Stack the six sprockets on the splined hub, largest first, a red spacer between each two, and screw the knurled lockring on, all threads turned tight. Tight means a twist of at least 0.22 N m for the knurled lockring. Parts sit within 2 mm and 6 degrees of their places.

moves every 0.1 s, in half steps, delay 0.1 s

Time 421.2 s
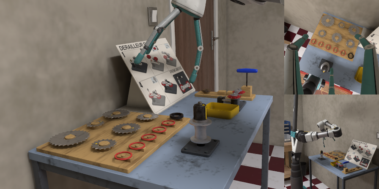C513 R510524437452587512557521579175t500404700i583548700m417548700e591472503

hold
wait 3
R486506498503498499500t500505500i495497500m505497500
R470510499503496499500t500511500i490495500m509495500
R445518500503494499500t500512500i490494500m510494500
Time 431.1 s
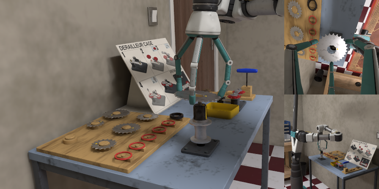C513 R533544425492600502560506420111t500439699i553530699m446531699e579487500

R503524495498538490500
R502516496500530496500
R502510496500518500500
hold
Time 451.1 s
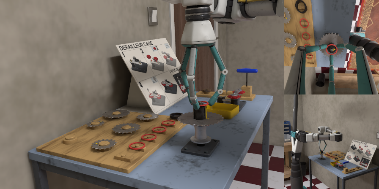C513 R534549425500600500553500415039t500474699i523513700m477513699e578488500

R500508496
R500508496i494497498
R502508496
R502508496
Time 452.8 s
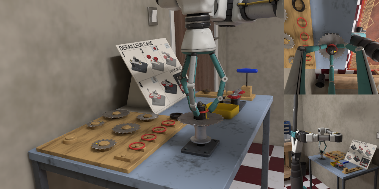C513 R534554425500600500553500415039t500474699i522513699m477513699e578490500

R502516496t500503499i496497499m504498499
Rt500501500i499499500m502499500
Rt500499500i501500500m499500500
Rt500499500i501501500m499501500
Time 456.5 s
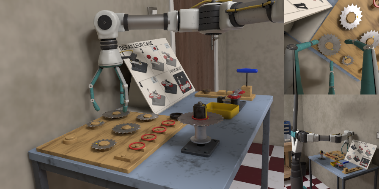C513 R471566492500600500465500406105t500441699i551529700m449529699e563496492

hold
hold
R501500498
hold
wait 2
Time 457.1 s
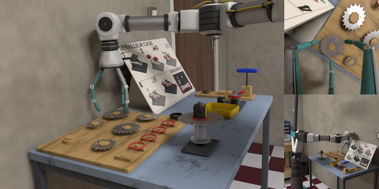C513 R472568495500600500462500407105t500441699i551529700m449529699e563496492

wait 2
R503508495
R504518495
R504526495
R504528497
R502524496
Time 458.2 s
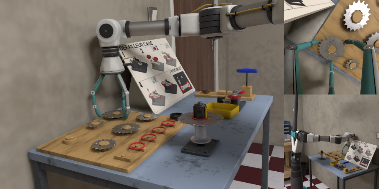C513 R472573495500600500462500407105t500441699i551529700m449529699e563499492

Rt500505500i496498500m505498500
hold
Rt500505500i496498500m505498500
Rt500501500i499499500m502499500
Rt500505500i493496500m507496500
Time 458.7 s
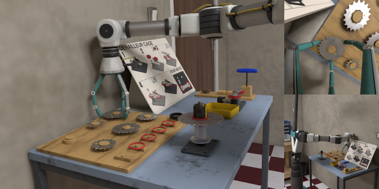C513 R472573495500600500462500407096t500446699i547527700m453527699e563499492

Rt500509499i489493499m512493499
hold
Rt500509499i488493499m512493499
hold
Ri488494499
Rt500508500
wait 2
R502494496
R502488496
R502480496
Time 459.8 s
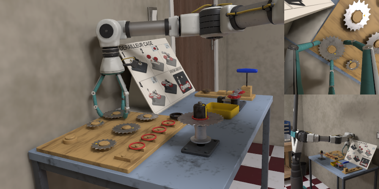C513 R472573495500600500462500407094t500447699i546527700m454527699e563499492

R503474495
R499474484
R498474471502498501500
R496474452503486504500
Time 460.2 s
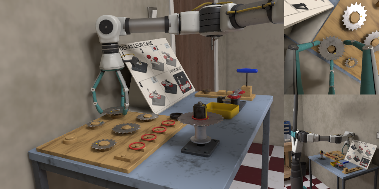C513 R472569494500600500462500407094t500447699i546527700m454527699e564497492

R499472436505472509500
R506466421507462512500
R515460412510456516500e520486514
R525456404512456517500
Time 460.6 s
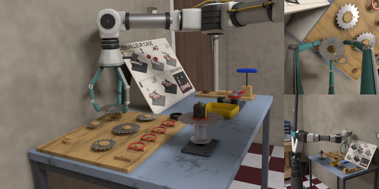C513 R471566487496600502473501404094t500447699i546527700m454527699e565496493

R534456403513456519500
R545456404516456518500
R554456408516456518500
R560456409517456517500
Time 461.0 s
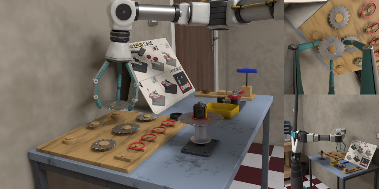C513 R476558471483598508499508400094t500447699i546527700m454527699e571493497

R565458413516456514500
R570460416516456508500
R572462421514454502500
R575462425514454498500
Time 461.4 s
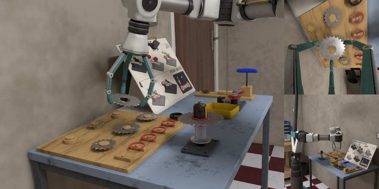C513 R485551458474596512522518404094t500447699i547527700m454527699e577490500

R577464426513452495500e512478503
R580466429514452493500e510476502
R583468431513452491500e510476502
R585472432511454490500i489493499m512494499
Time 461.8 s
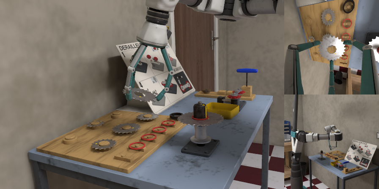C513 R497545447472595512546524415094t500447699i547527700m454527699e580485501

R586474434510454489500
R587476437507454486500
R588480440505454480500
R588484440502456477500
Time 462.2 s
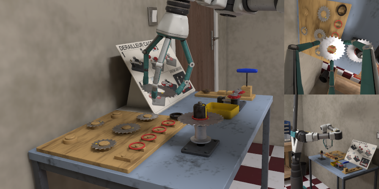C513 R511541437475596510567525431094t500447699i547527700m454527699e580482501

R587492441501456474500
R585500447498456475500
R577510454497456474500e501512503
R564524464494456475500
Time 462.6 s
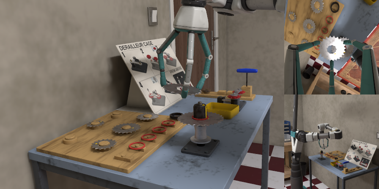C513 R525540429486599506585516449094t500447699i547527700m454527699e579480500

R549534472493456477500
R529542480494454480500
R514542489496456485500
R506534492498462490500
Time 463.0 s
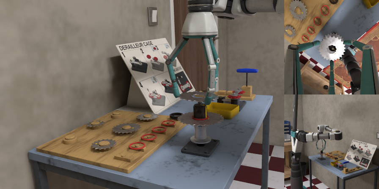C513 R533545425497600501596503471094t500447699i547527700m454527699e578483500

R503524495498470495500
R502514496
hold
hold
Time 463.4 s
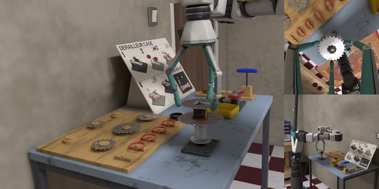C513 R534549424500600500599500487094t500447699i547527700m454527699e577487500

hold
R502502496502500501500
Ri488494499m511492499
hold
hold
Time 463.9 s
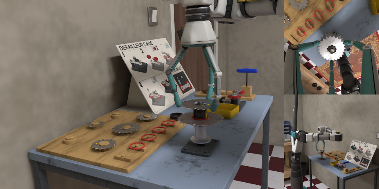C513 R534549424500600500599500487094t500447699i547527700m454527699e577487500

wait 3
R500504496m512494499
R499506497
R500508496
R502508496
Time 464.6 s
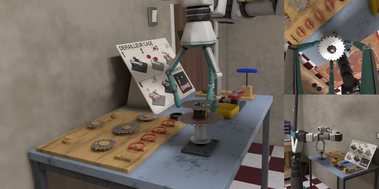C513 R534549424500600500599500487094t500447699i546527700m454527699e577488500

R502508496
R502508496
hold
R502506496
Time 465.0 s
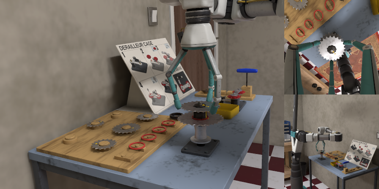C513 R534551424500600500599500487094t500447699i546527700m454527699e577488500

hold
hold
hold
hold
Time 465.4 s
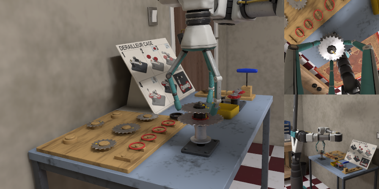C513 R534551424500600500599500487094t500447699i546527700m454527699e577489500

R500504496
R500508496
R500514496
R502516496
R502518496
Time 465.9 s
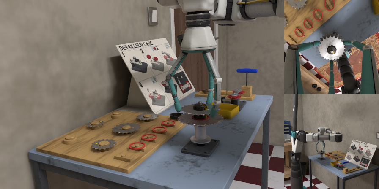C513 R534553424500600500599500487094t500447699i546527700m454527699e577489500

R502518496
R500518496
R500516496t500506500i492495500m509496500
Rt500502500i497498500m503499500
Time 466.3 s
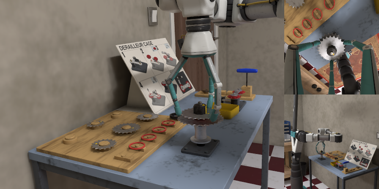C513 R534555424500600500599500487094t500447699i546527700m454527699e578491500

R502506496t500499500i501500500m499500500
Rt500499500i501501500m499500500
Rt500498500i501501500m498501500
Rt500497500i502501500m498501500
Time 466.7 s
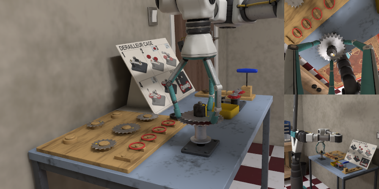C513 R534556424500600500599500487097t500446699i548528700m452528699e578492500

Rt500495500i503502500m497502500
hold
Rt500498500m498501500
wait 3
R499486497500510500500t500506500i496497500m505497500
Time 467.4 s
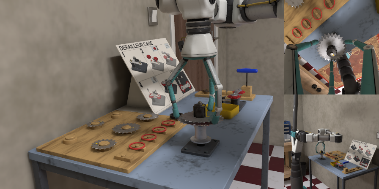C513 R534556424500600500599500487105t500441699i551530700m449529699e578492500

R499470497500520500500t500512500i491494500m510494500
R500450496499532506500t500513500i490494500m510494500
R496438494500540513500t500512500i490494500m510494500
R479436492501542522500t500512500i490494500m510494500e514460504
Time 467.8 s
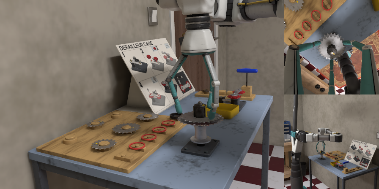C513 R534553424499600500598501479085t500452699i543525700m458525699e578490500

R453444491501540531500t500512500i489494500m510494500
R421466489499536535500t500510500i490494500m510494500
R396488486498536537500t500511498i486492497m514492497
R381512486495538533500t500501500i499499500m501499500
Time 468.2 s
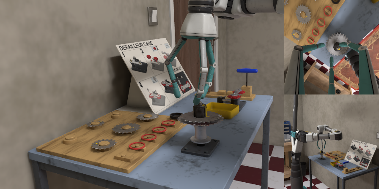C513 R529544424488599501591512460061t500465699i532519700m468519699e578483500

R374532487493544525500t500505500i493496499m506496499
R378554487489546510500t500497501i503502501m496502501
R383570489486546496500m499501501
R400582491487542481500
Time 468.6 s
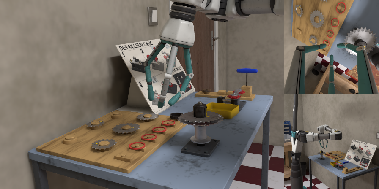C513 R507547422472596503575524439043t500472699i524513699m476514699e570486496

R419586493489538473500
R445582494491536467500e440544459
R465574495492536465500
R482558496496532471500
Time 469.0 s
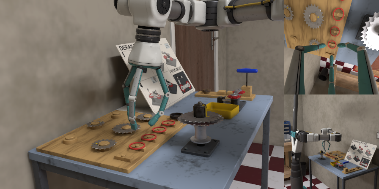C513 R494558421483599502564512424050t500469699i527515699m473516700e559493490

R493542497497526479500
hold
R499510497
hold
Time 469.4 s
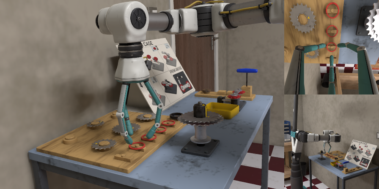C513 R492567421500600500550501413050t500469699i527515699m473516700e554497485

R501502498500502500500
hold
hold
hold
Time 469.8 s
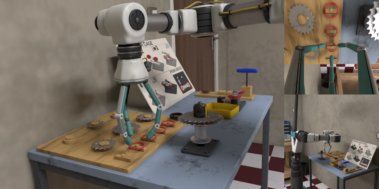C513 R492568421500600500549500413050t500469699i527515699m473516700e553497485

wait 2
R502510496
R502520496
R502528496
R500530496
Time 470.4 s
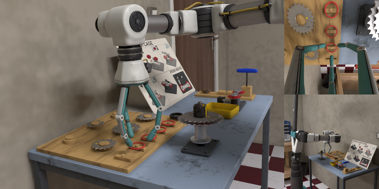C513 R492569421500600500549500413050t500469699i527515699m473516700e554498485

R502524496
R502518496
R501510498
hold
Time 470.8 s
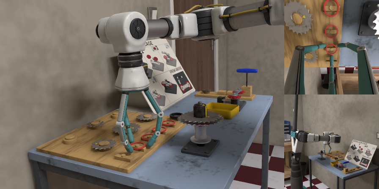C513 R492573421500600500549500413050t500469699i527515699m473516700e554500485

hold
Rt500502501i498499501m503498500
Rt500504501i497498501m505497500
Rt500505500i496498500
Rt500506500i495497500m504498500
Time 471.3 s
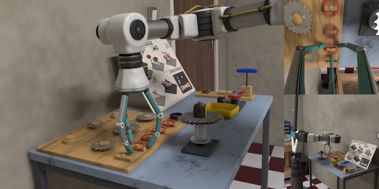C513 R492573421500600500549500413046t500470700i525515700m475514700e554500485

Rt500505498i494496498m506497498
Rt500505498i493496498m507496498
hold
hold
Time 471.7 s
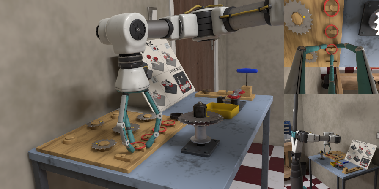C513 R492573421500600500549500413039t500474699i523513699m478513699e554500485

hold
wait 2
R502486496500500504500
R506466496501500512500
R515438496502498523500
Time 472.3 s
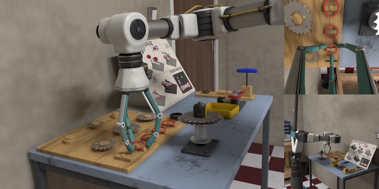C513 R492573421499600500549501413039t500474699i523513699m478513699e554500485

R529416498505496531500
R554400499505494537500
R577394501506494538500
R600398503505494531500
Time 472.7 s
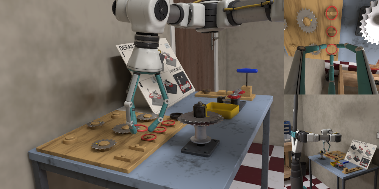C513 R494562421485599502549509413039t500474699i523513699m478513699e560494490

R617408504504494520500
R626424504503492504500e578462537
R630442506500492487500e570466529
R624464505500494471500
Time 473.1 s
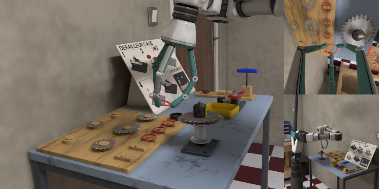C513 R513545423471596503551518416039t500474699i523513699m478513699e572486498

R610488505498494462500
R582514503496494456500
R555534501495494458500
R529542498497496470500
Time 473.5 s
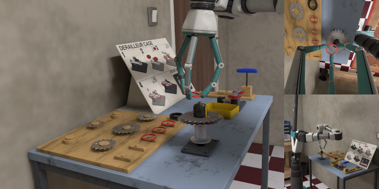C513 R529542424487599502556509417039t500474699i523513699m478513699e578483500

R514538498500496482500
R506526496
hold
R502504496500500500500
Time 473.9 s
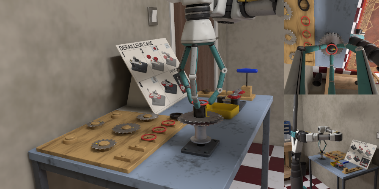C513 R534548424500600500558500419039t500474699i523513699m478513699e577487500

hold
hold
hold
hold
hold
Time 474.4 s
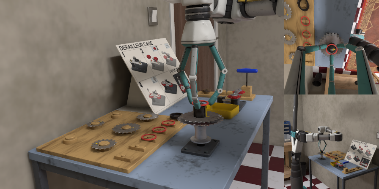C513 R534549424500600500558500419039t500474699i523513699m478513699e577488500

hold
R500502496
R500504496
R500506496
R500508496
R502508496
R502508496
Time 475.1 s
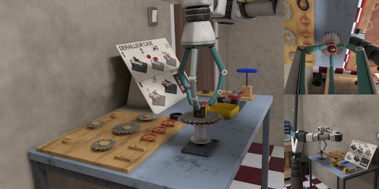C513 R534549424500600500558500419039t500474699i523513699m478513699e577488500

R502508496
R502508496
R502508496
R502508496
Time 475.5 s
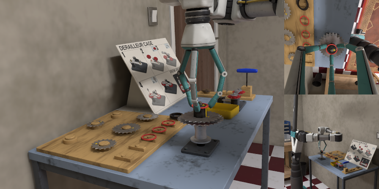C513 R534551424500600500558500419039t500474699i523513699m478513699e577489500

hold
hold
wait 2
R499504497
R499506497
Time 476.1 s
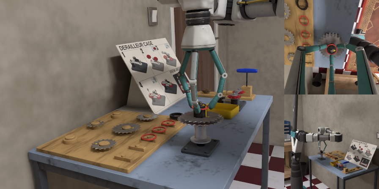C513 R534551424500600500558500419039t500474699i523513699m478513699e577489500

R499510497
R502514496
R502516496
R502516496
